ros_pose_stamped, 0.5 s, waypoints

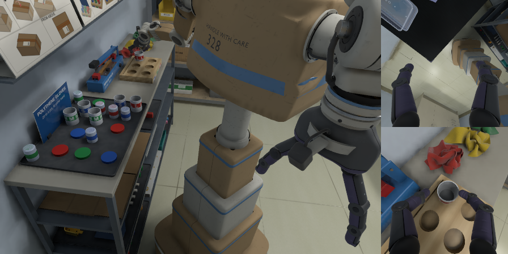R -102 -876 97, -14 -69 -71, -98 20 0, 59, tips 0 -39 146, 0 38 147. L 348 396 419, 0 0 -100, 0 -100 0, 126, tips 0 75 146, 0 -74 147. Base. Camera 638 462 722, -53 -58 -62, -77 63 6
right_pose: {position: {x: -0.1016, y: -0.8762, z: 0.0973}, orientation: {x: 0.585, y: -0.716, z: 0.241, w: 0.294}}
right_gripper: {position: 0.0595}
right_thumb: {thumb_x: 0.0000, thumb_y: -0.0385, thumb_z: 0.1460}
right_index: {index_x: 0.0000, index_y: 0.0376, index_z: 0.1466}
left_pose: {position: {x: 0.3484, y: 0.3958, z: 0.4190}, orientation: {x: -1.000, y: 0.000, z: 0.001, w: 0.000}}
left_gripper: {position: 0.1261}
left_thumb: {thumb_x: 0.0000, thumb_y: 0.0745, thumb_z: 0.1460}
left_index: {index_x: 0.0000, index_y: -0.0740, index_z: 0.1466}
base: {forward: 0.0000, left: 0.0000, turn_left: 0.000}

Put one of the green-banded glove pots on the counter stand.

right_pose: {position: {x: -0.0001, y: -0.7893, z: 0.1234}, orientation: {x: 0.661, y: -0.652, z: 0.265, w: 0.260}}
right_gripper: {position: 0.0601}
right_index: {index_x: 0.0000, index_y: 0.0377, index_z: 0.1466}
left_pose: {position: {x: 0.3482, y: 0.3965, z: 0.4188}, orientation: {x: -1.000, y: 0.000, z: 0.001, w: 0.000}}
base: {forward: 0.0001, left: 0.0001, turn_left: 0.000}
